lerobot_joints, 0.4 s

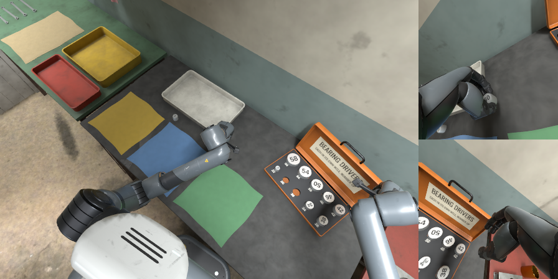R joints 20 81 -17 118 51 -77 62, 573 -395 233, 0 0 -100, 92 -39 1, 43, tips 16 17 123, 26 76 125, 6 76 124, -13 40 67. L joints 17 13 -28 106 -5 -86 42, 583 129 80, 1 1 -100, -99 -15 -1, 22, tips 17 -27 123, 25 -64 124, 6 -67 124, -14 -43 56. Torso joints 659. Base. Camera 133 -75 977, 40 26 -88, 54 -84 0
{"right_j1.pos": 19.6, "right_j2.pos": 80.5, "right_j3.pos": -16.9, "right_j4.pos": 118.0, "right_j5.pos": 51.3, "right_j6.pos": -76.8, "right_j7.pos": 61.6, "right_grip.pos": 45, "right_thumb_x.pos": 16.3, "right_thumb_y.pos": 16.7, "right_thumb_z.pos": 123.3, "right_index_x.pos": 26.2, "right_index_y.pos": 76.3, "right_index_z.pos": 124.6, "right_middle_x.pos": 5.6, "right_middle_y.pos": 76.2, "right_middle_z.pos": 124.4, "right_ring_x.pos": -13.1, "right_ring_y.pos": 40.1, "right_ring_z.pos": 66.6, "left_j1.pos": 17.5, "left_j2.pos": 13.4, "left_j3.pos": -27.5, "left_j4.pos": 105.8, "left_j5.pos": -5.0, "left_j6.pos": -86.0, "left_j7.pos": 42.3, "left_grip.pos": 23, "left_thumb_x.pos": 16.7, "left_thumb_y.pos": -27.3, "left_thumb_z.pos": 123.1, "left_index_x.pos": 25.1, "left_index_y.pos": -64.3, "left_index_z.pos": 124.0, "left_middle_x.pos": 5.6, "left_middle_y.pos": -67.2, "left_middle_z.pos": 124.3, "left_ring_x.pos": -13.6, "left_ring_y.pos": -43.1, "left_ring_z.pos": 56.2, "t1.pos": 659.5, "forward.pos": 0.0, "left.pos": 0.0, "turn_left.pos": 0.0}

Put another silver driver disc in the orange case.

{"right_j1.pos": 19.7, "right_j2.pos": 80.6, "right_j3.pos": -16.9, "right_j4.pos": 118.0, "right_j5.pos": 51.4, "right_j6.pos": -76.8, "right_j7.pos": 61.6, "right_grip.pos": 46, "right_thumb_x.pos": 16.4, "right_thumb_y.pos": 16.6, "right_thumb_z.pos": 123.3, "right_index_x.pos": 25.8, "right_index_y.pos": 76.2, "right_index_z.pos": 124.6, "right_middle_x.pos": 5.6, "right_middle_y.pos": 76.2, "right_middle_z.pos": 124.4, "right_ring_x.pos": -13.2, "right_ring_y.pos": 40.2, "right_ring_z.pos": 66.4, "left_j1.pos": 23.5, "left_j2.pos": 12.6, "left_j3.pos": -37.1, "left_j4.pos": 102.6, "left_j5.pos": -0.9, "left_j6.pos": -84.7, "left_j7.pos": 44.0, "left_grip.pos": 7, "left_thumb_x.pos": 16.7, "left_thumb_y.pos": -38.3, "left_thumb_z.pos": 121.1, "left_index_x.pos": 25.1, "left_index_y.pos": -60.3, "left_index_z.pos": 123.1, "left_middle_x.pos": 5.6, "left_middle_y.pos": -60.2, "left_middle_z.pos": 122.3, "left_ring_x.pos": -13.5, "left_ring_y.pos": -43.1, "left_ring_z.pos": 56.1, "t1.pos": 658.7, "forward.pos": 0.1, "left.pos": 0.0, "turn_left.pos": 0.0}
